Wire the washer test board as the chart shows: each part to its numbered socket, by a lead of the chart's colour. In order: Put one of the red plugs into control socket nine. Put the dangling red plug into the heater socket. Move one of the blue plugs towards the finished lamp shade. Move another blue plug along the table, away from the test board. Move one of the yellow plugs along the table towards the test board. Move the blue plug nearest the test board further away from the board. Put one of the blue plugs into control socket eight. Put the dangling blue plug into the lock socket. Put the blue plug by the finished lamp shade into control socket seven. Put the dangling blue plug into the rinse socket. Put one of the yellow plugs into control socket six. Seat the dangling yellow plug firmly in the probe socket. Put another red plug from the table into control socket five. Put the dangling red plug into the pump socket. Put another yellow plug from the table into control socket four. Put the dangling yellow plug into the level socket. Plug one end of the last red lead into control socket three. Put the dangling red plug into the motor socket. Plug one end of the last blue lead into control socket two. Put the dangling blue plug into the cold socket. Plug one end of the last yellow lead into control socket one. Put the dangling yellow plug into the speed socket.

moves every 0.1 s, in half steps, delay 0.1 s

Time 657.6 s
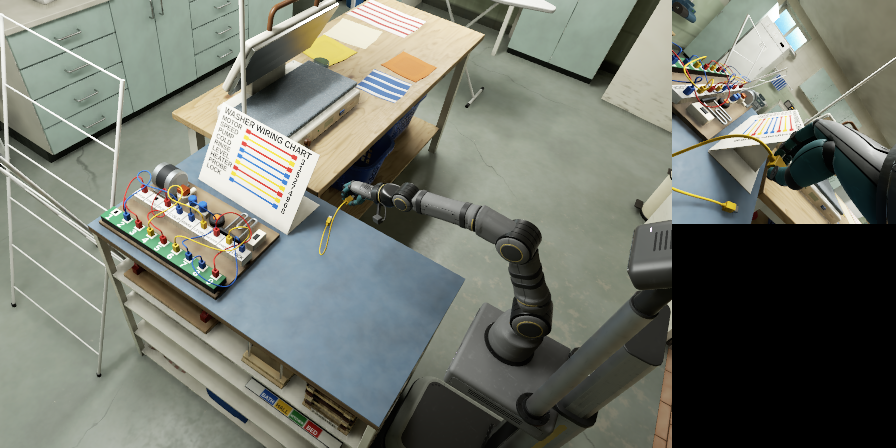C547 R541749507468590530426456551012t513528605i517553605m504552606e639704437

R536352442513494558500
R539354438511494559500
R543356439508494563500
R547358438506494564500
R549360436506494564500
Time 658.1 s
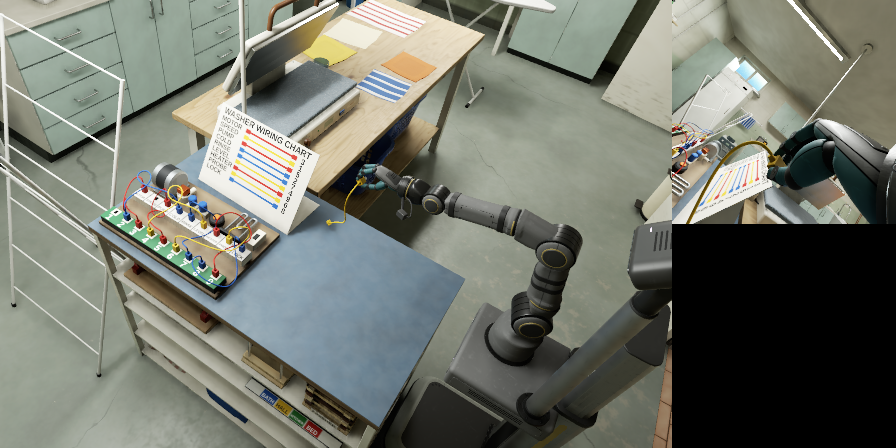C547 R547719495434566535449426543012t513528605i517553605m504552606e659698429

R553362435503496566500
R556366433501496565500
R559374436500496563500e565506490
R557384440501496557500
R550404451499496549500
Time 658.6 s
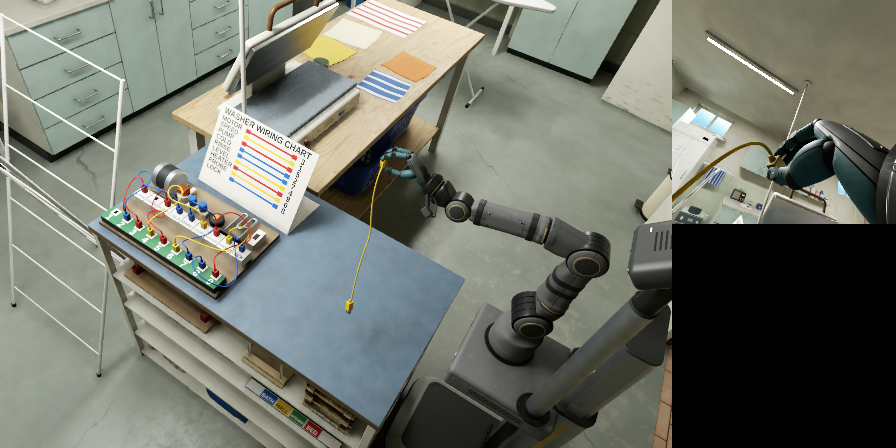C547 R557690482411529534486409540012t513528605i517553605m504552606e674697425

R538426461499498538500
R525450474499498526500
R515468485501500516500
R507482493500500508500
hold
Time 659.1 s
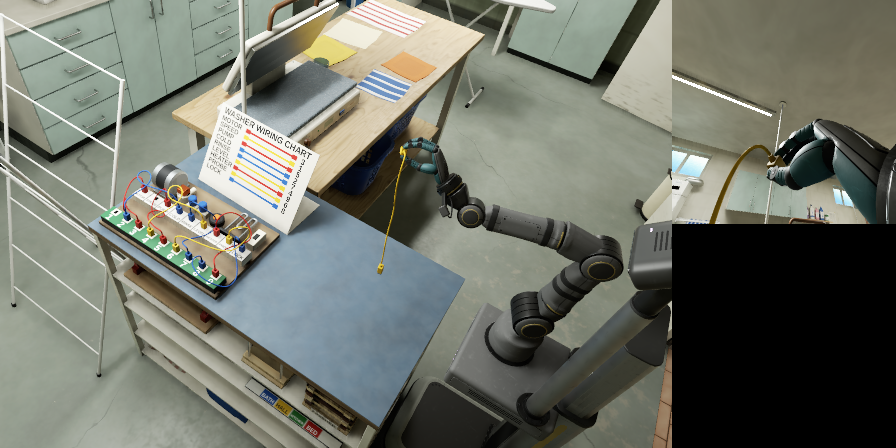C547 R564674474406505532509409540012t513528605i517553605m504552606e681699424

R502496500500500502500
hold
hold
hold
hold
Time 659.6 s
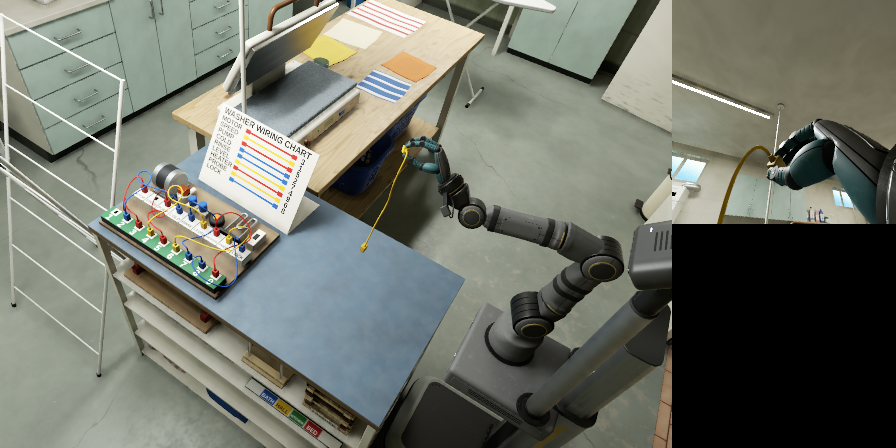C547 R565673473406503533510409540012t513528605i517553605m504552606e681699424

hold
R497500504
hold
R497502504
hold
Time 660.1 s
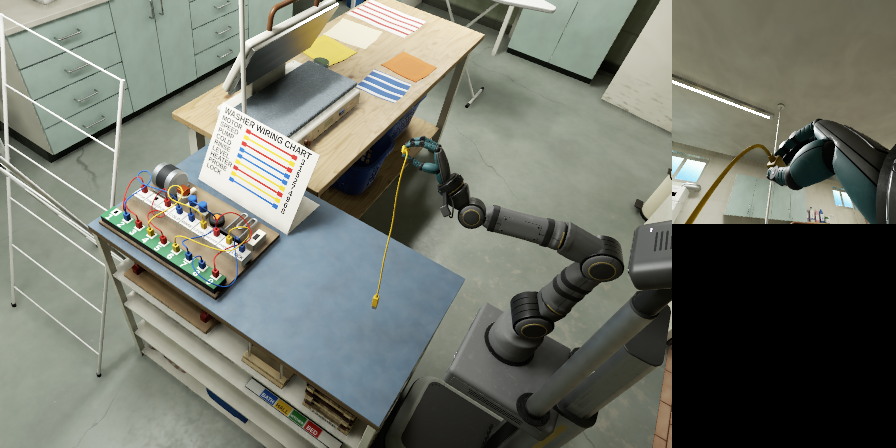C547 R565673473405503533510409540012t513528605i517553605m504552606e681699424

hold
hold
hold
hold
hold
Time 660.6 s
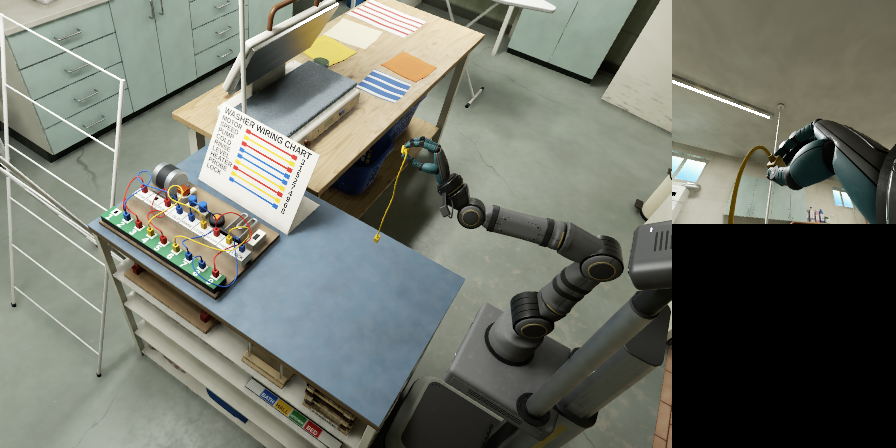C547 R565673473406503533510409540012t513528605i517553605m504552606e681699424

hold
hold
hold
hold
hold
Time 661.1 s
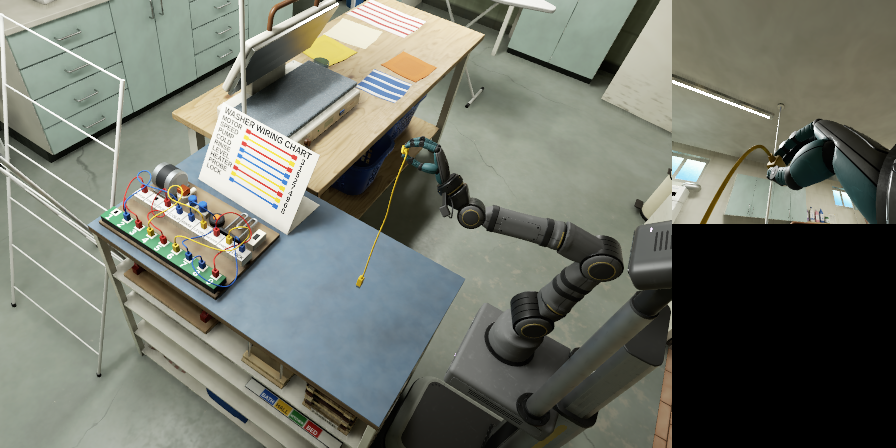C547 R565673473406503533510409540012t513528605i517553605m504552606e681699424

hold
hold
hold
hold
hold
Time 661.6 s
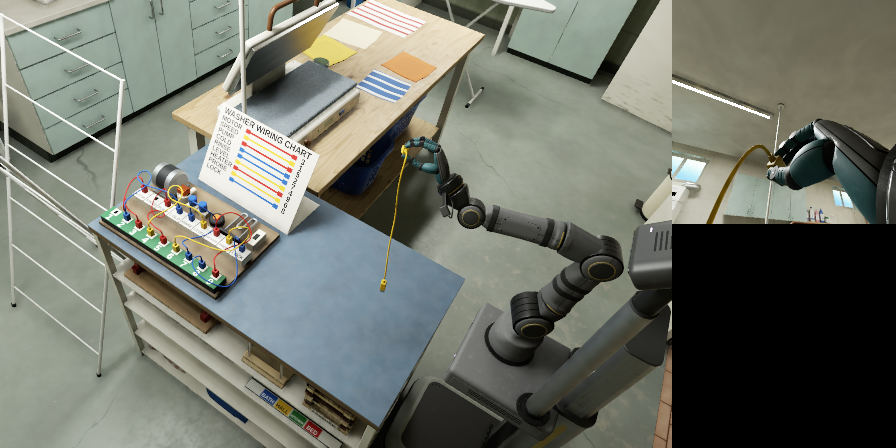C547 R565673473405503533510409540012t513528605i517553605m504552606e681699424

hold
hold
hold
hold
hold
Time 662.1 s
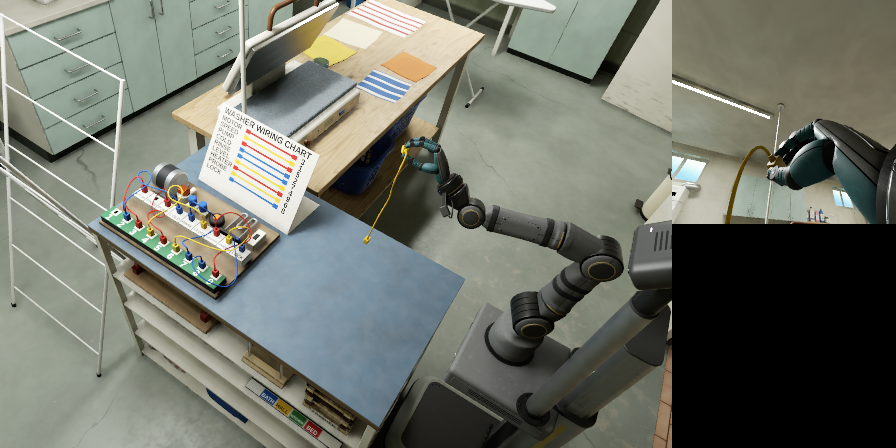C547 R565673473406503533510409540012t513528605i517553605m504552606e681699424

hold
hold
hold
hold
hold
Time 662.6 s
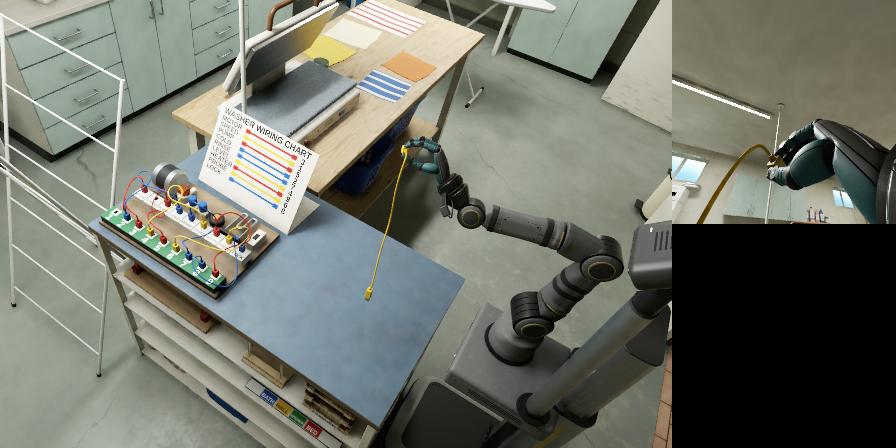C547 R565673473405503533510409540012t513528605i517553605m504552606e681699424

hold
hold
hold
hold
hold
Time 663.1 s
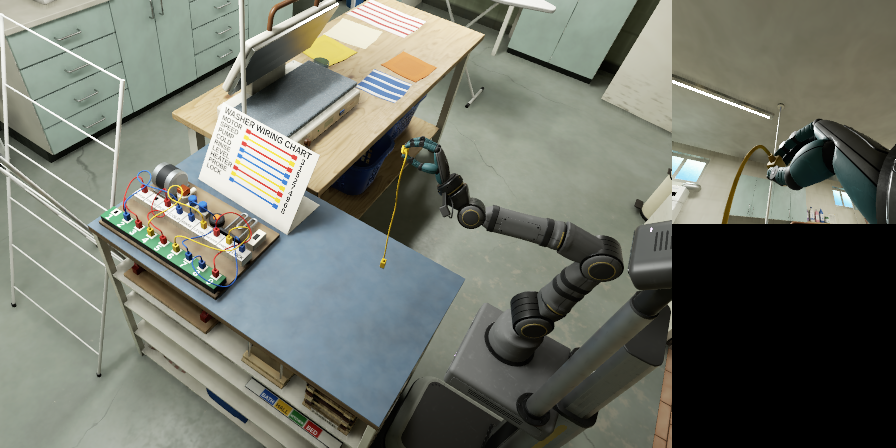C547 R565673473405503533510409540012t513528605i517553605m504552606e681699424

hold
hold
hold
hold
hold
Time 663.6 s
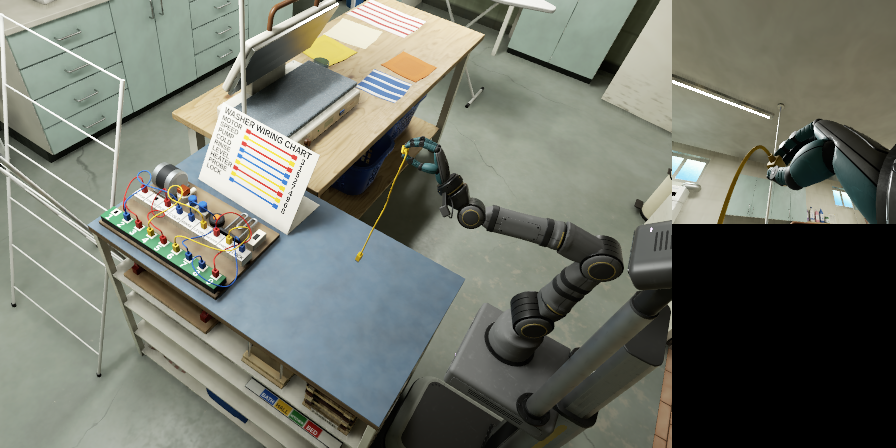C547 R565673473405503533510409540012t513528605i517553605m504552606e681699424

hold
hold
hold
hold
hold
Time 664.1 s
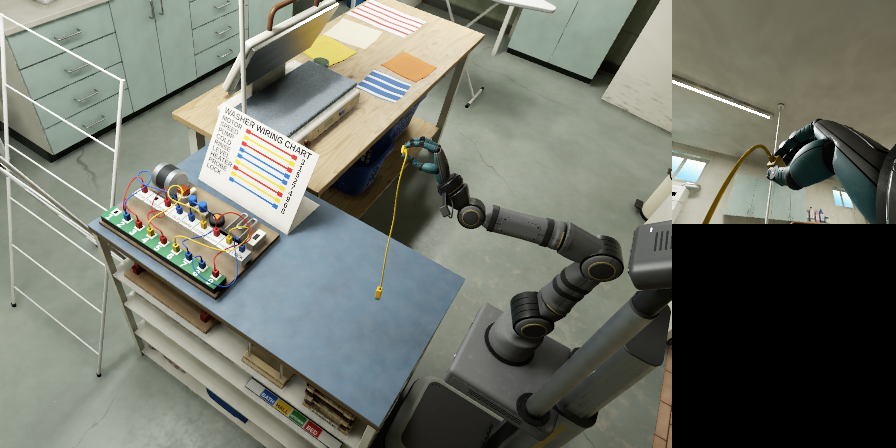C547 R565673473405503533510409540012t513528605i517553605m504552606e681699424

hold
hold
hold
hold
hold
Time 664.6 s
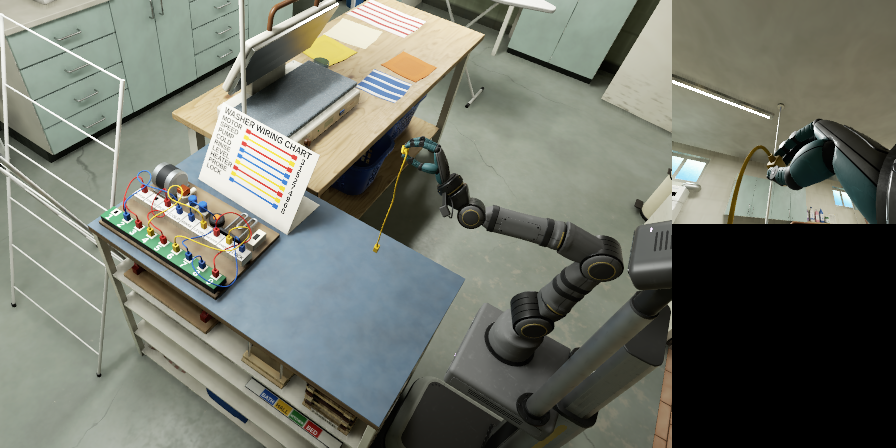C547 R565673473405503533510409540012t513528605i517553605m504552606e681699424

hold
hold
hold
hold
hold
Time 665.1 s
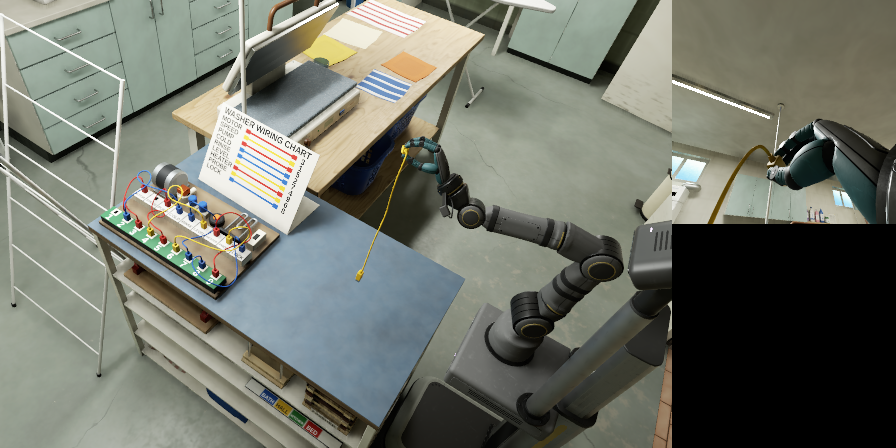C547 R565673473406503533510409540012t513528605i517553605m504552606e681699424

hold
hold
hold
hold
hold
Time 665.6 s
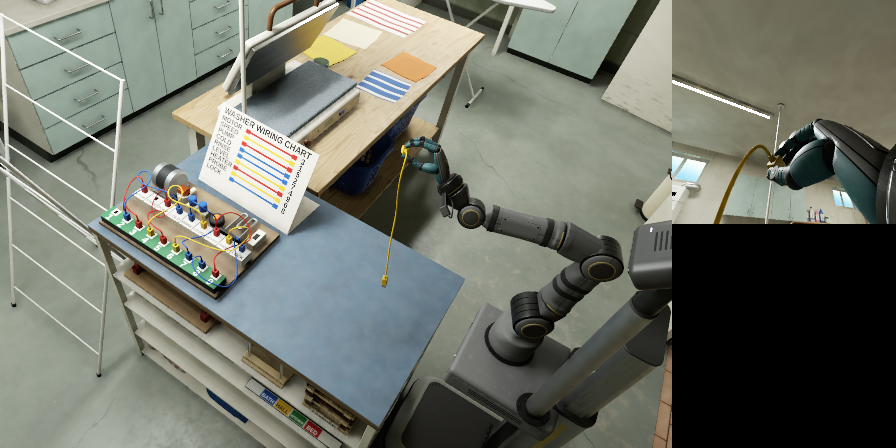C547 R565673473405503533510409540012t513528605i517553605m504552606e681699424

hold
Ri500490497m500492496
hold
hold
hold
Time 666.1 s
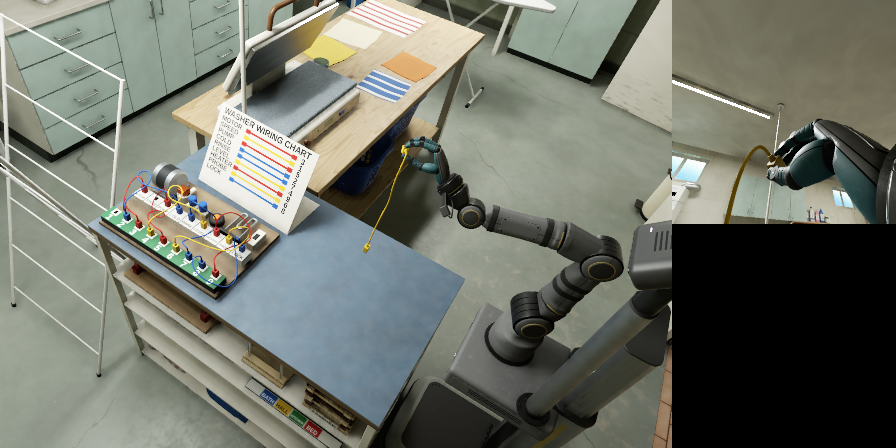C547 R565673473406503533510409540012t513528605i518553605m504552605e681699424

hold
hold
hold
hold
hold
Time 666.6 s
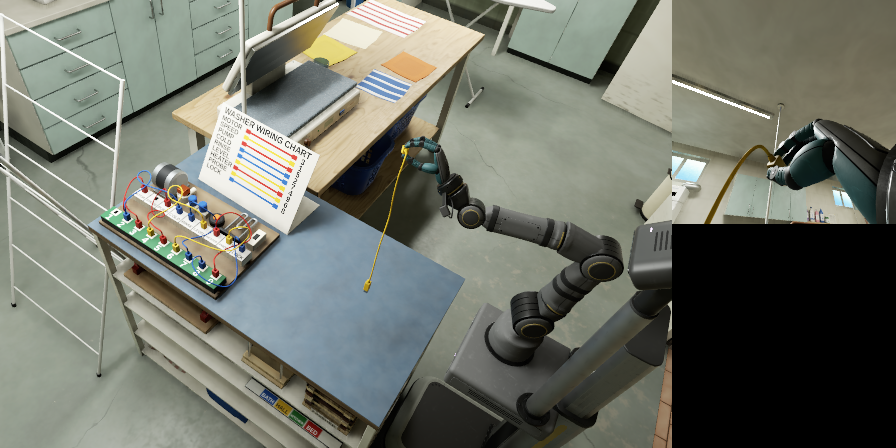C547 R565673473405503533510409540012t513528605i518553605m504552605e681699424

hold
hold
hold
hold
B499501499
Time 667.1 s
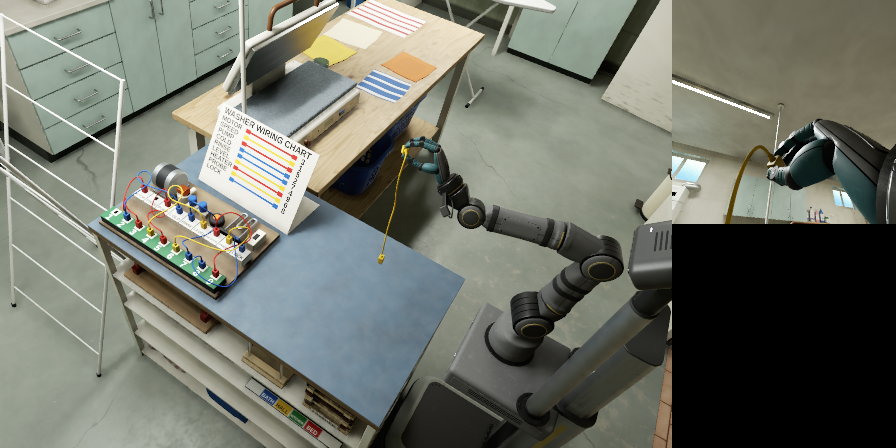C547 R565673473405503533510409540012t513528605i518553605m504552605e681699424

B497503495
B492507487
B487513479
B483518472
R500498498 B479522465
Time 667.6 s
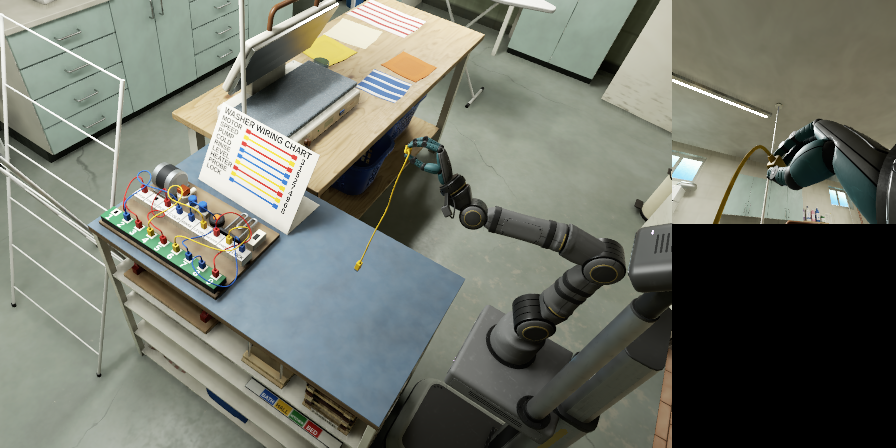C547 R568673474407503536512409539012t513528605i518553605m504552605e682699420

B475526458
B471531451
B467535444
B464539438
B461542433
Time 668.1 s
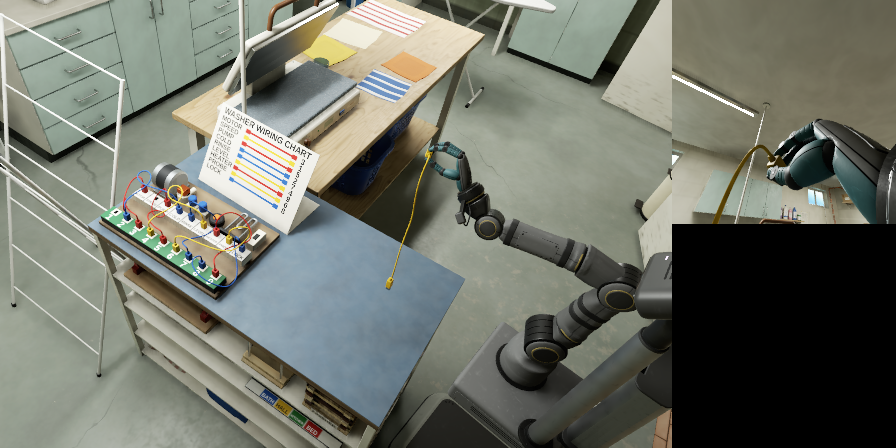C547 R581673471413503549518409537012t513528605i518553605m504552605e685699401

B458546428
B456549423
B454552419
B452554416
R498500502 B450556413
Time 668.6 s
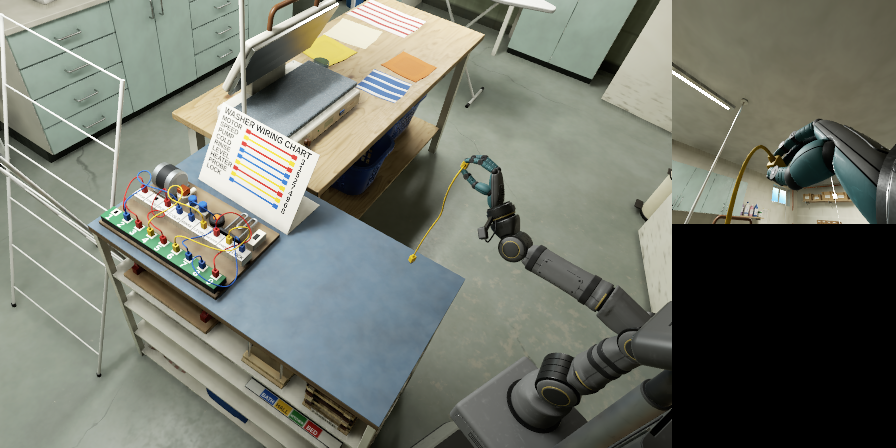C547 R601673463429503570526409531012t513528605i518553605m504552605e685699369

B449557411
B449558410
B449559409
B449559409
B448559409
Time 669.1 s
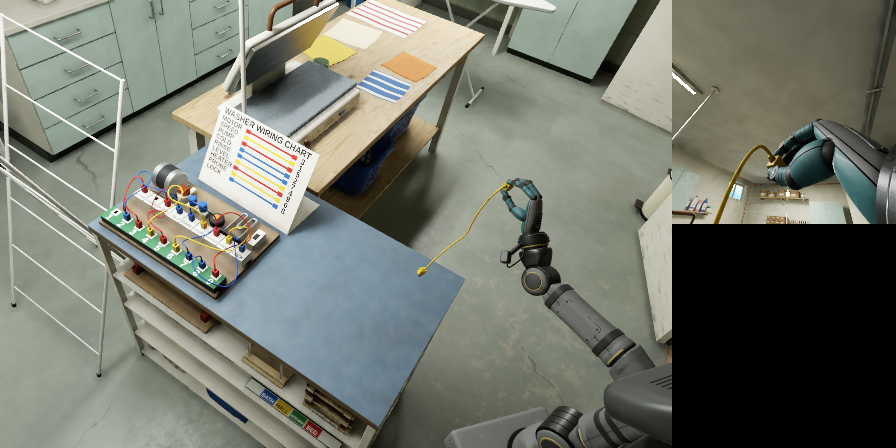C547 R623673446453503588535409522012t513528605i518553605m504552605e673699331

B449558411
B450556413
B452554415
B453553418
B455551421
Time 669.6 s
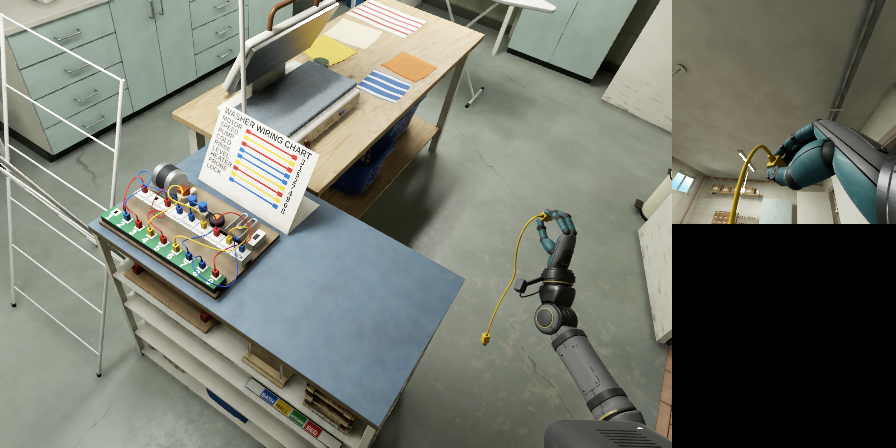C547 R637673424483503598540409510012t513528605i518553605m504552605e650699299

B457547426
B460544431
B463540436
B466537442
B469532448
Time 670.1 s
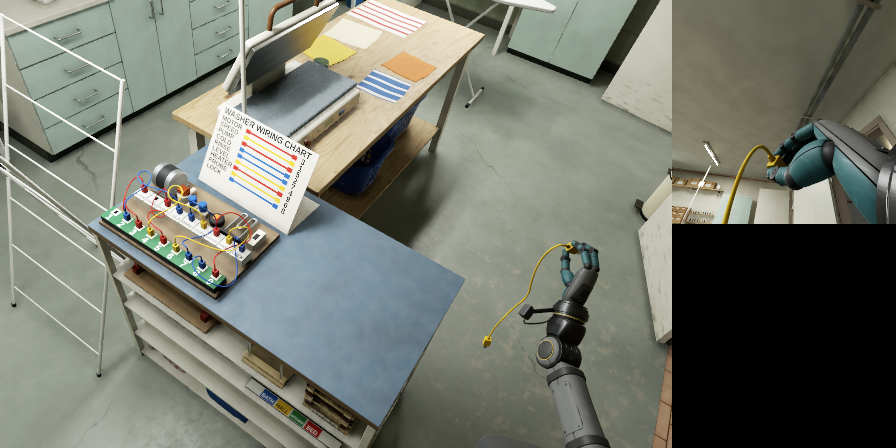C547 R644673403508503600541409500012t513528605i518553605m504552605e625699279

B473528454
B477524461
B482520469
Rm500493498 B486515476
B490510484
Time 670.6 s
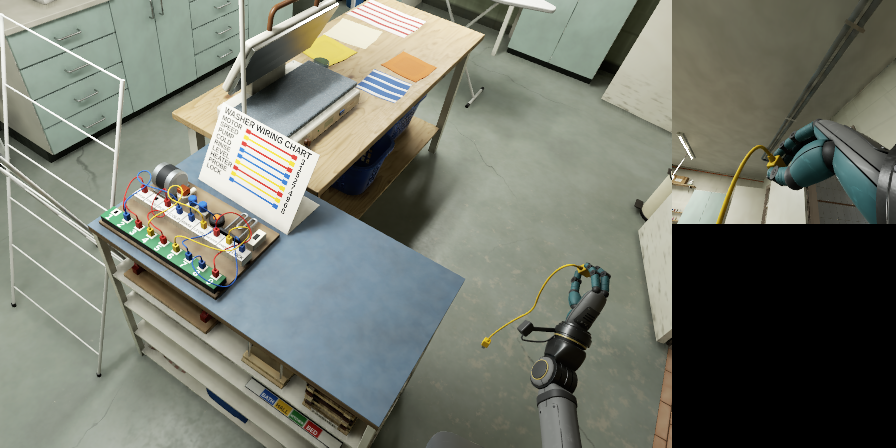C547 R645673390524503597540409493012t513528605i518553605m504552605e607699270

B494505491
B498502497
B500504500
B499508501
B498514501
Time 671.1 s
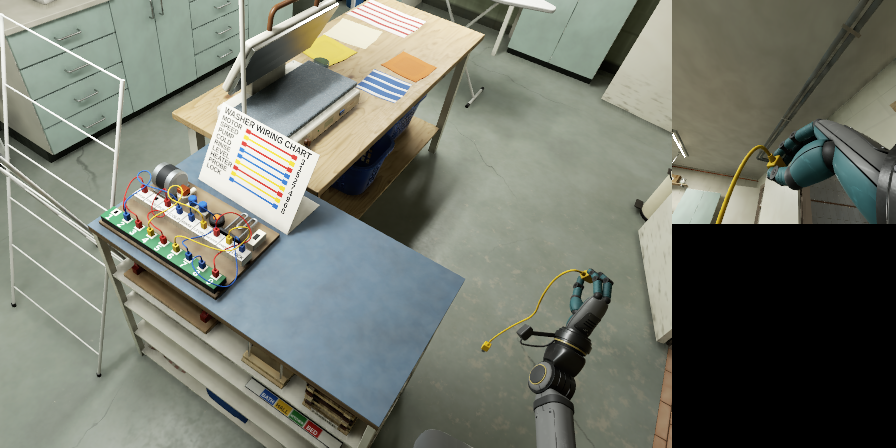C547 R645673388527503596540409492012t513528605i518553605m503552606e603699269

B497518500
B496523500
B495527500
B494532500
B494536500
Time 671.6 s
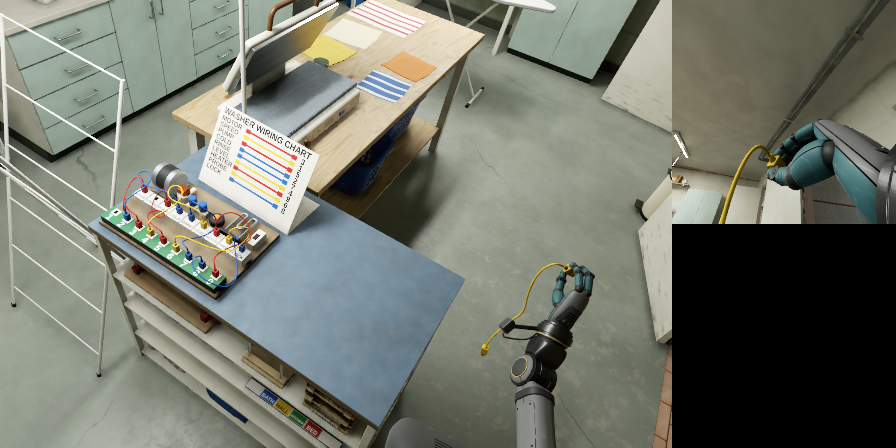C547 R636673391526503596540409492012t513528605i518553605m503552606e594699272

B493540500
B492544501
B491548501
B491552500
B491555500
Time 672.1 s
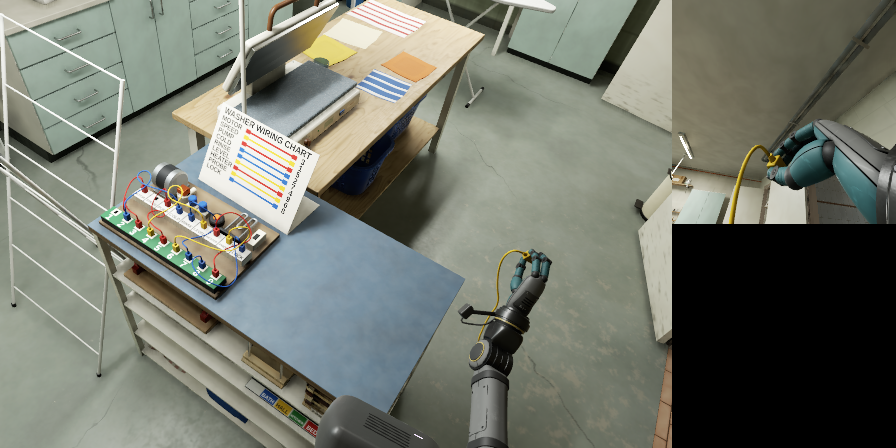C547 R616673398526503596540409492012t513528605i518553605m503552606e574699279

B490559500
B489562501
B488565500
B488567500
B488570500
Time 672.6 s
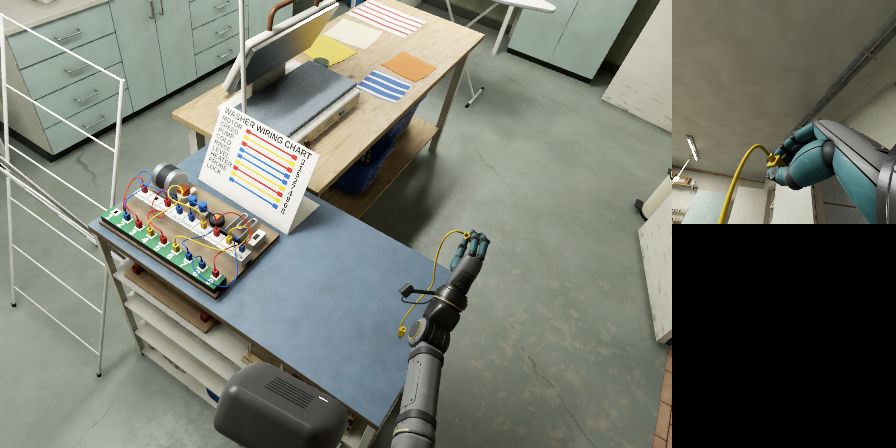C547 R587673408526503596540409492012t513528605i518553605m503552606e545699289

B488572501
B487574501
Rt502519493m500492497 B487576500
B486577500
B486578500
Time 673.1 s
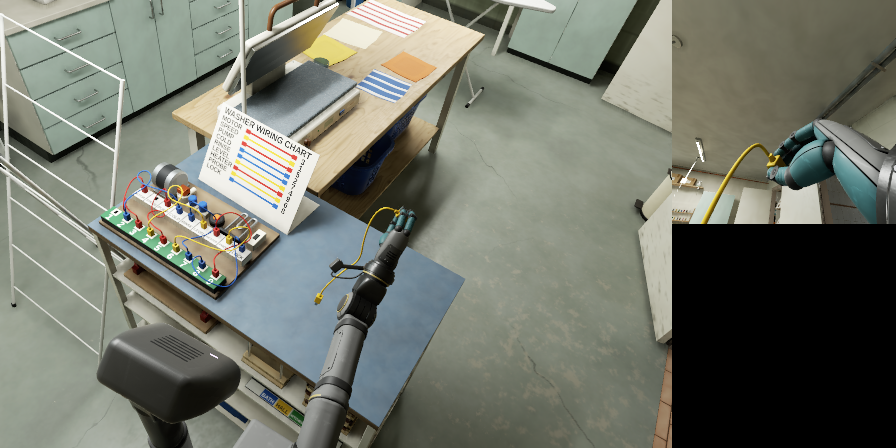C547 R552673420526503596540409492012t513528605i518553605m503552606e510699301

B486579501
B486580501
B486581501
B486581500
B486580500
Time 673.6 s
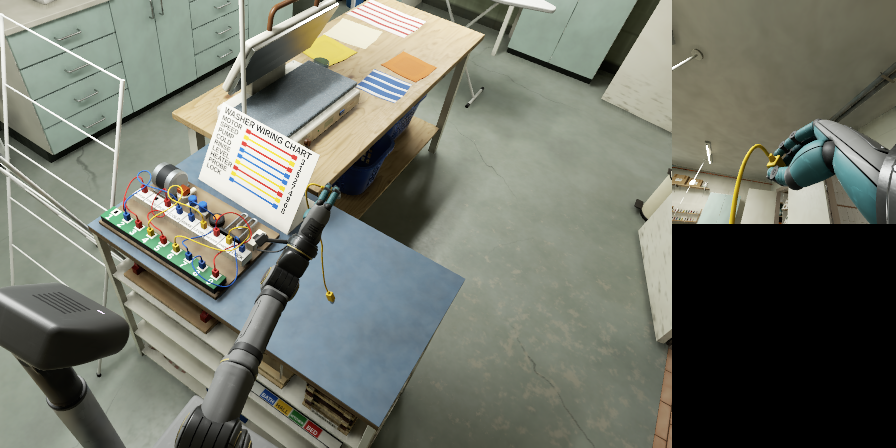C547 R513673433526503597540409492012t513528605i518553605m503552606e471699314

B486580500
B486579501
B486578501
B486577500
B487576500
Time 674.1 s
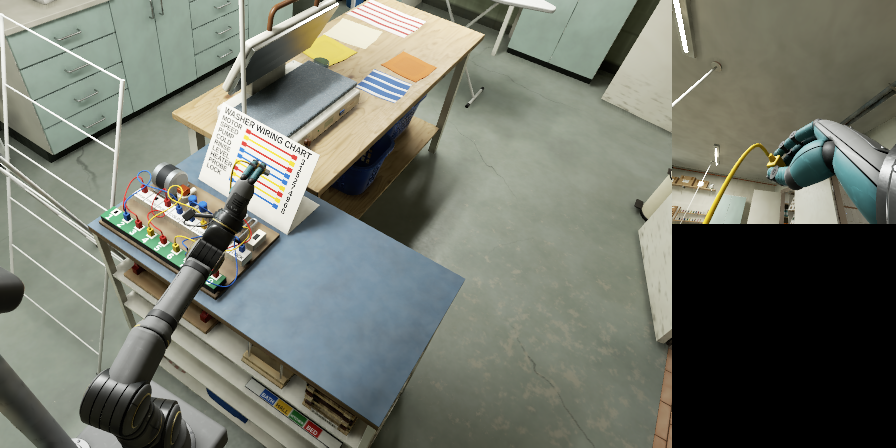C547 R474673446526503597540409492012t513528605i518553605m503552606e433699327

B487574500
B488571501
B488569501
B488567500
B488564500
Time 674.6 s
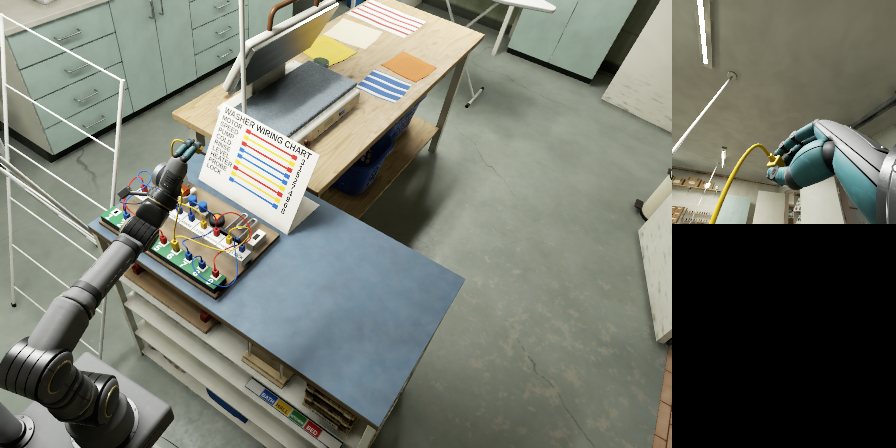C547 R438673458526503597540409492012t513528605i518553605m503552606e397699339

B489561500
B490558501
B491555500
B491551500
B492547500
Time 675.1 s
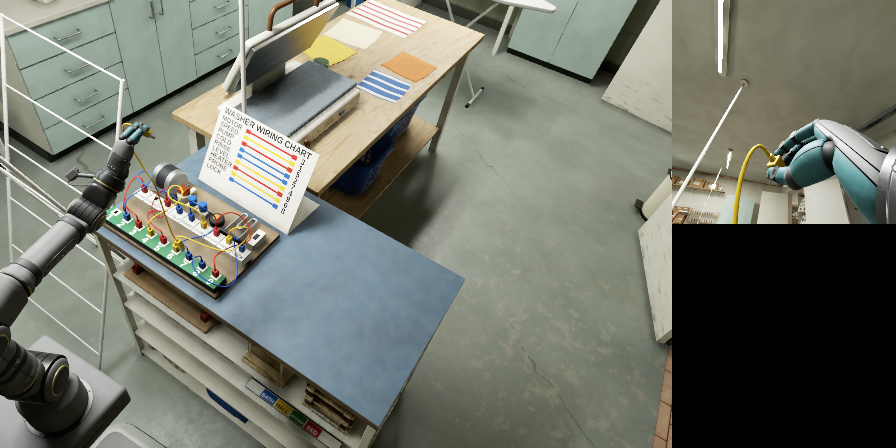C547 R408673468526503597540409492012t513528605i518553605m503552606e368699349

B492543501
B493539500
B494535500
B495531500
B495527500
